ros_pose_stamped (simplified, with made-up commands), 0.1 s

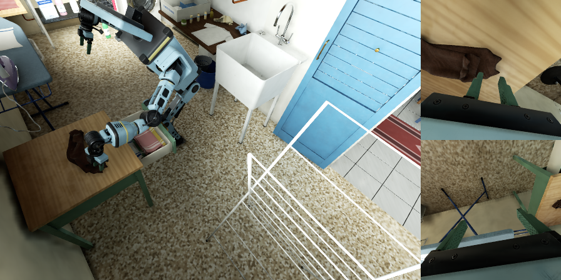R 406 -316 962, 41 0 -91, 0 100 0, 110. L 693 448 759, 23 0 -97, -30 95 -7, 34. Base. Camera 640 1185 1806, -43 -40 -81, -77 62 10
right_pose: {position: {x: 0.4063, y: -0.3156, z: 0.9618}, orientation: {x: 0.000, y: 0.977, z: 0.002, w: 0.212}}
right_gripper: {position: 0.1100}
left_pose: {position: {x: 0.6931, y: 0.4484, z: 0.7585}, orientation: {x: -0.157, y: 0.981, z: -0.018, w: 0.117}}
left_gripper: {position: 0.0343}
base: {forward: 0.0000, left: 0.0000, turn_left: 0.000}

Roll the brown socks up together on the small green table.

right_pose: {position: {x: 0.4064, y: -0.3157, z: 0.9618}, orientation: {x: 0.000, y: 0.977, z: 0.002, w: 0.212}}
left_pose: {position: {x: 0.6932, y: 0.4469, z: 0.7444}, orientation: {x: -0.157, y: 0.982, z: -0.014, w: 0.108}}
